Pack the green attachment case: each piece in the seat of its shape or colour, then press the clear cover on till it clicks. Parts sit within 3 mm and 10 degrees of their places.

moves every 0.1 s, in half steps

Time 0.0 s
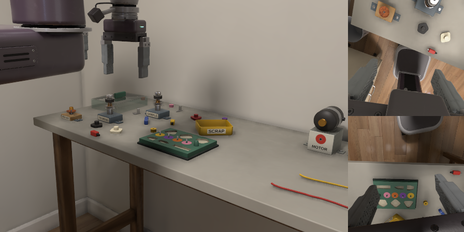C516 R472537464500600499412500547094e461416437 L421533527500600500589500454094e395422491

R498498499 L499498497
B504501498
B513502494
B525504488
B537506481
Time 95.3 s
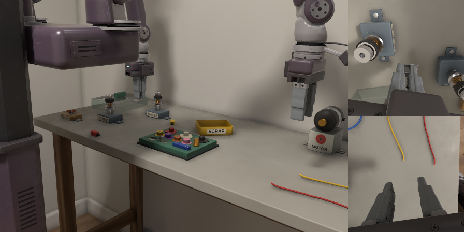C516 R574554439499600500435500424040e537438444 L473571561500600501424501435009e454448549

L516488399498418499500
L517496397498418499500
L517498397498418499500
L517500397498418499500
L518502395498418499500
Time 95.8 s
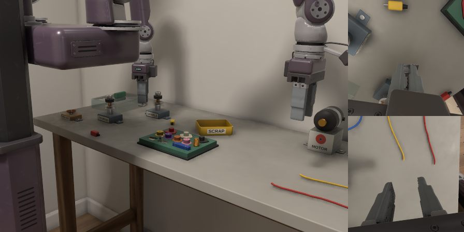C516 R574554439499600500435500424040e537438444 L478570534501600501489501401009e461445529

L518502395500418500500
L518502395500418500500
L518504395498418499500
L515506396498420499500
L515510401498434499500
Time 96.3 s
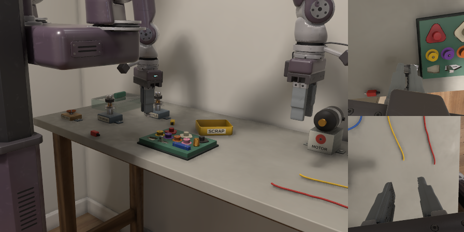C516 R574554439499600500435500424040e537438444 L483571507500600501559501419009e465446507

L514514411499450497500
L509520436498470499500
L505520462
L502518483
L500514496
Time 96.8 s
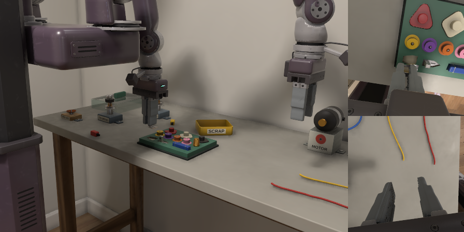C516 R574554439499600500435500424040e537438444 L486576492500600500577500436009e466452496

hold
hold
hold
L498512499
L497526501
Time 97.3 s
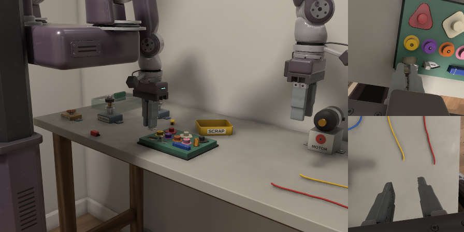C516 R574554439499600500435500424040e537438444 L486578492500600500577500436009e467454496

L497530501
L499524502
L497520501
L498514499
hold
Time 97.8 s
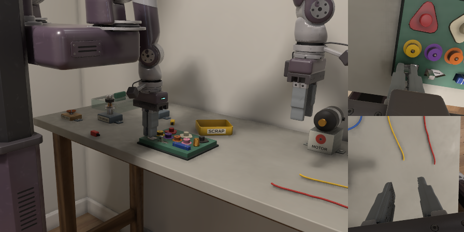C516 R574554439499600500435500424040e537438444 L486585492500600500577500436009e469460496

hold
hold
L497500501
L497502501500500500510
L497502501500500500508
L498500499
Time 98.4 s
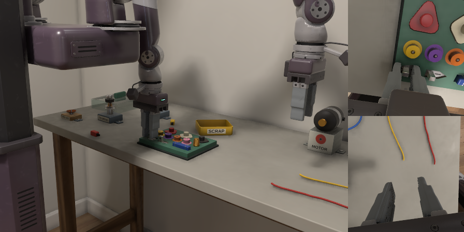C516 R574554439499600500435500424040e537438444 L486585493500600500577500436019e469460496

hold
L498496499
L497478501
L496458505
L491440518
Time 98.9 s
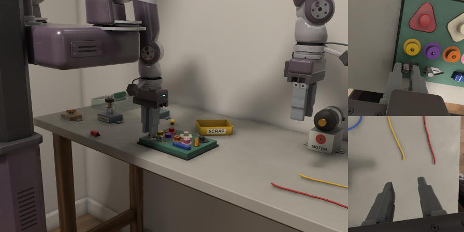C516 R574555439499600500435500424040e537438444 L486581493500600500577500436017e468456496

L483432539501498498505
L476438564
L470452585500498500505
L464466596
L463478598501498503503
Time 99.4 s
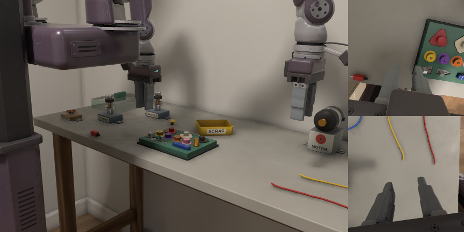C516 R574554439499600500435500424040e537438444 L480567510501600500577499437025e462442510

L463484600
L463486600500498500504
L462488601500498500500
L463490604502498501503
L461492603502498501500
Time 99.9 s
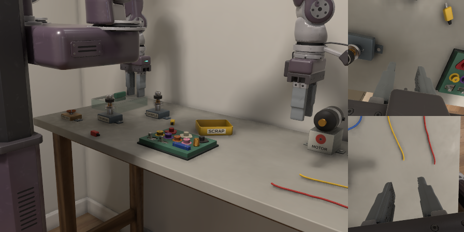C516 R574554439499600500435500424040e537438444 L471564537501600500578499438035e455438532

L462490601
L462490601500496500500
L462490601
L462490601502498501500
L463490604502498501500
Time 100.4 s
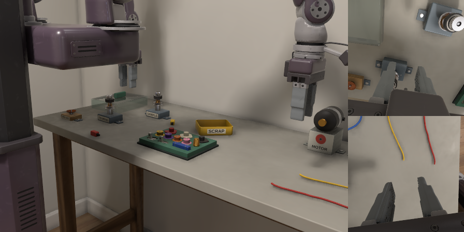C516 R574554439499600500435500424040e537438444 L461561563501600499580499440035e444437551

L463492604
L463492602502498501500
L462492601
L462496601502498501500
L468504589
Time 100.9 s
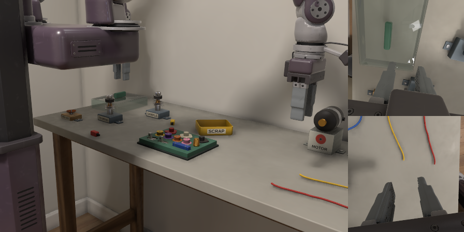C516 R574554439499600500435500424040e537438444 L452559587501600499581499441035e433440565

L474510572
L482514542
L490514520
hold
L497502501
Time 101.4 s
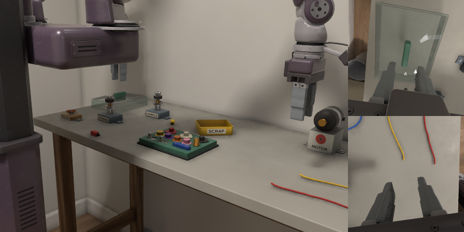C516 R574554439499600500435500424040e537438444 L447562600500600500581500441035e430445570

hold
hold
hold
L501514503500498500500
L502532505
L502550505500498500500
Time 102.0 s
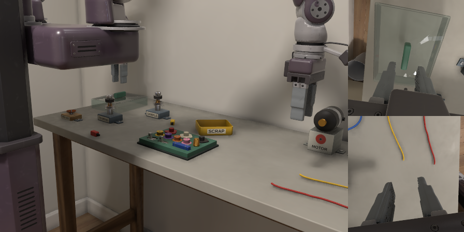C516 R574554439499600500435500424040e537438444 L448566601500600500582500442035e431448571

L500560504500496500500
L499556502
L497544501
L498530499
L498518499
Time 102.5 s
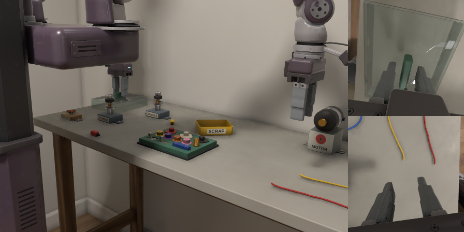C516 R574554440499600500435500424040e537438444 L448579602500600499583500444035e433459575

L498508499
hold
hold
L497498501501500498465
hold
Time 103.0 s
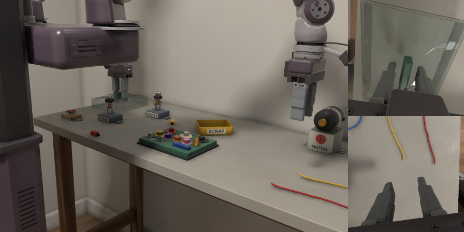C516 R574554439499600500435500424040e537438444 L448580602500600500583500444035e433460575

L498498499500500500500
hold
hold
hold
L496476498
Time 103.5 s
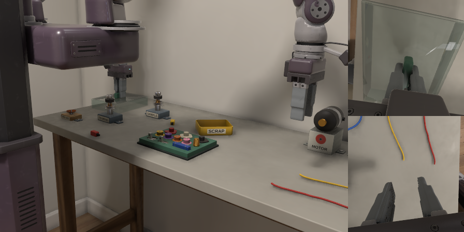C516 R574554439499600500435500424040e537438444 L448580601500600500583500444013e433460575

L497450496500502500500
L503422488500506500500
L510408476500512500500
L521410457500522500500
L529422441498530499500
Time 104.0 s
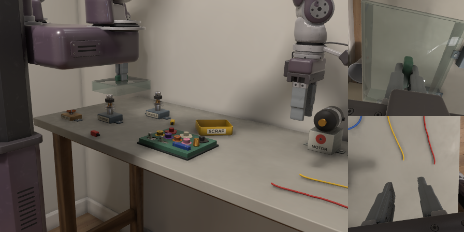C516 R574554439499600500435500424040e537438444 L452559595500600501575500434013e432443567

L535442428497536501500
L537458420497538501500
Re500500500 L539472415500538500500e533466450
L542482414498540499500
L541490411498540499500
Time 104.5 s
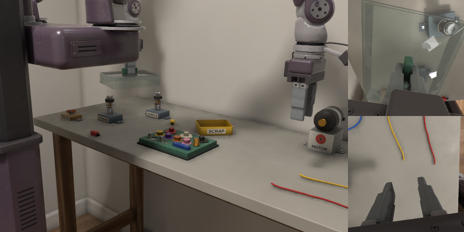C516 R574555439499600500435500424040e537438444 L462551576500600501551501414013e439432553

L542496409498540499500
L541502411498538499500
L543504412498540499500
L543506412498540499500
L541508411498540499500
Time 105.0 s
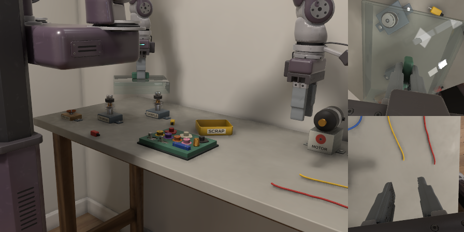C516 R574554439499600500435500424040e537438444 L475552550500600500514500401013e449431539

L541508411499540497500
L542508409499540497500
L542506409498538499500
L543506412498538499500
L543508412498540499500
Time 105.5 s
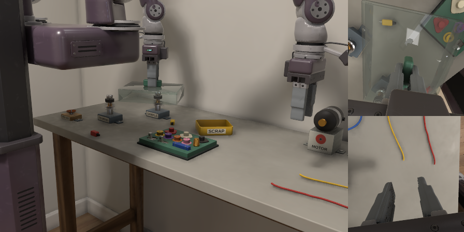C516 R574554439499600500435500424040e537438444 L487555527500600500479500402013e457434523

L543508412498540499500
L543508412498540499500
L543508412500538500500
L543512407501538498500
L546518407499536497500
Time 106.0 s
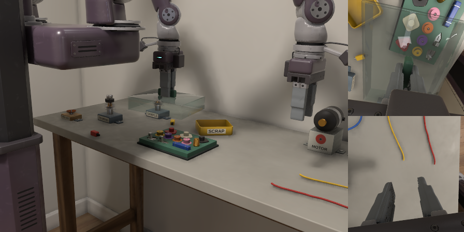C516 R574554439500600500435500424040e537438444 L498557506500600501449501414013e463440507

L542526414498528499500
L537534424498518499500
L523536449499510497500
L510532474
L502522492
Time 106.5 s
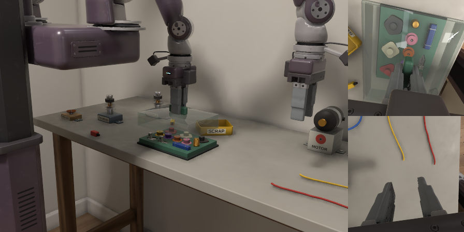C516 R574555439499600500435500424040e537438444 L507567490501600500436501423013e467451497

L499512497
L498506499
hold
hold
hold
L496510500500502500500
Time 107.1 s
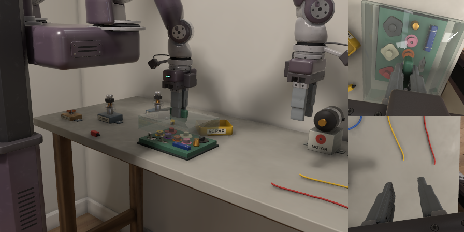C516 R574555439499600500435500424040e537438444 L507568489501600500436501423013e468453496

L496524500
L496528500
L496526500
L496520500
L498516499
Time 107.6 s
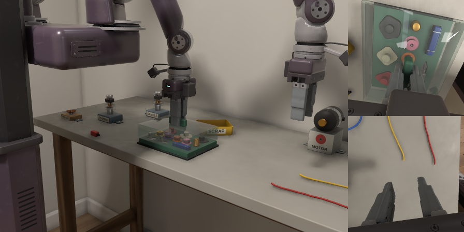C516 R574555439499600500435500424040e537438444 L507575489500600500436500423013e470458496

L498512499
L496512500
L497506501
hold
hold
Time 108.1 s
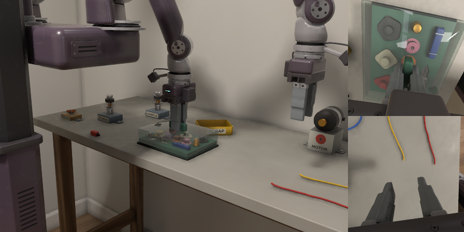C516 R574555439499600500435500424040e537438444 L507578490501600500436501423013e471461496

hold
L496504498
L496510498
L498512499
L496516500
L496520500
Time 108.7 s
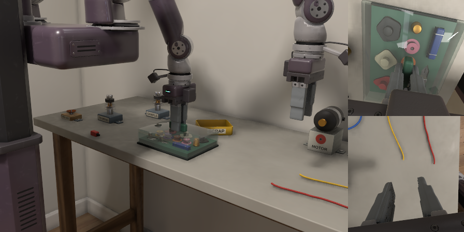C516 R574554439500600500435500424040e537438444 L507578489501600500436501423013e471462496

L496522500
L496524500
L496522500
L496512500
L496502500
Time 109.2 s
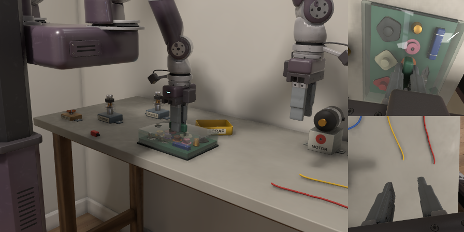C516 R574555439500600500435500424040e537438444 L507579489501600500436501423014e471462496

L496496500
L496490500
L496486500
hold
hold
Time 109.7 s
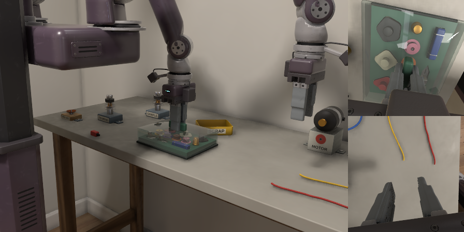C516 R574554439499600500435500424040e537438444 L507578489500600500436500423013e470461496

hold
L498494499
L498498499
hold
L498498499500498500513
hold
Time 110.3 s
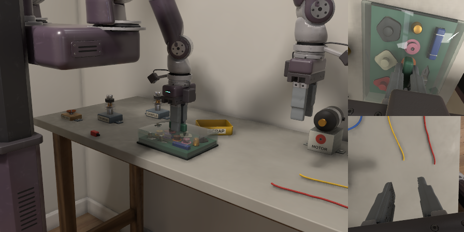C516 R574554439499600500435500424040e537438444 L507579489501600500436501423017e471462496

L496496500500500500500
hold
L497496501
L497480501
L496460500500500500510
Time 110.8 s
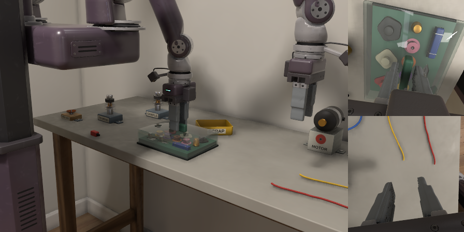C516 R574555439499600500435500424040e537438444 L507577489500600500436500423026e470460496

L491434505
L483416512500500500508
L465414525
L450424538
L446444543
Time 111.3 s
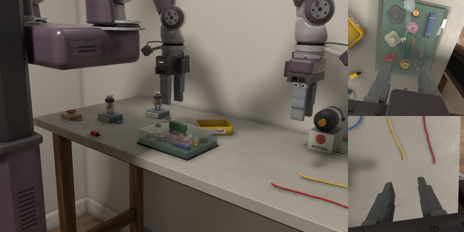C516 R574555439499600500435500424040e537438444 L501557494501600500436501423045e463441500

L452462539500500504500
L465480525
L478492514
L488498507
L494498504500500500500
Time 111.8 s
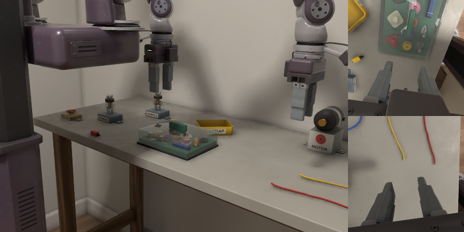C516 R574555439499600500435500424040e537438444 L493552500500600500436500423045e458435504

hold
hold
hold
hold
hold
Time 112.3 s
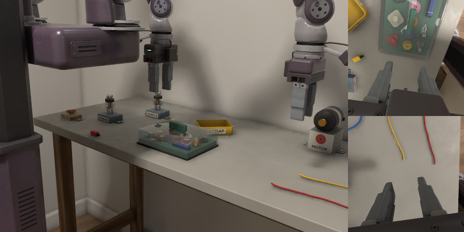C516 R574554439499600500435500424040e537438444 L493552500500600500436500423045e458434504

hold
hold
hold
hold
hold
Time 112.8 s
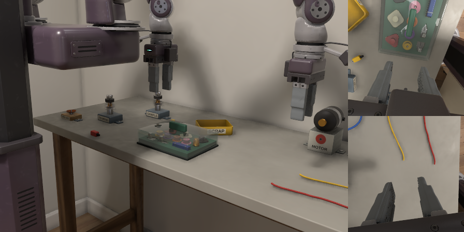C516 R574554439499600500435500424040e537438444 L493552500500600500436500423045e458434504

done
